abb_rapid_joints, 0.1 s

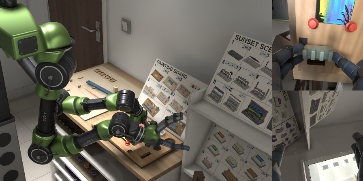R joints 46 -20 141 1 -58 -1, 397 -551 1129, 68 -69 24, -17 17 97, 126, tips 0 -75 146, 12 74 147, -12 74 147. L joints -59 29 81 -32 -87 -127, 432 -253 908, -2 0 -100, 100 -1 -2, 51, tips 0 35 145, 12 -34 146, -12 -34 146. Torso joints 621. Base. Camera -434 -1272 1952, 55 66 -51, 77 -64 1
T_ROB_R: MoveAbsJ [46.4,-19.5,141.3,0.8,-57.6,-0.6], vmax, fine, tool0;
T_ROB_R: g_MoveTo 126.1;
T_ROB_R: Set_thumb [0.0,-74.9,145.6];
T_ROB_R: Set_index [11.5,73.7,146.7];
T_ROB_R: Set_middle [-11.5,73.7,146.7];
T_ROB_L: MoveAbsJ [-58.9,29.0,80.8,-32.1,-87.0,-126.8], vmax, fine, tool0;
T_ROB_L: g_MoveTo 51.4;
T_ROB_L: Set_thumb [0.0,34.6,144.9];
T_ROB_L: Set_index [11.5,-34.1,146.3];
T_ROB_L: Set_middle [-11.5,-33.8,146.4];
Set_torso [620.9];
Set_base [0.0,0.0,0.0];

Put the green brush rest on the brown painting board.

T_ROB_R: Set_thumb [0.0,-74.8,145.6];
T_ROB_R: Set_index [11.5,73.6,146.8];
T_ROB_R: Set_middle [-11.5,73.6,146.8];
T_ROB_L: g_MoveTo 36.4;
T_ROB_L: Set_thumb [0.0,26.0,143.5];
T_ROB_L: Set_index [11.5,-27.2,145.4];
T_ROB_L: Set_middle [-11.5,-27.0,145.5];
Set_base [0.0,-9.3,0.0];
